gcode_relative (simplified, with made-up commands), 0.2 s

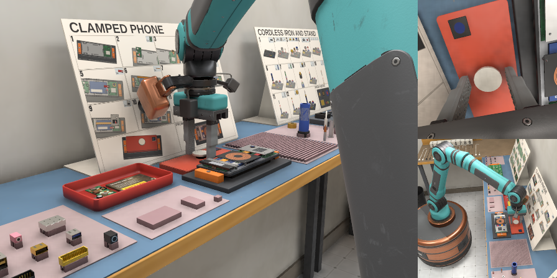R 579 -592 25, 0 0 -100, -98 20 0, 48. Camera 179 99 248, 47 -85 -24, -88 -48 -1

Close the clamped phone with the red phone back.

G91 G1 X-0.8 Y0.2 Z-0.7
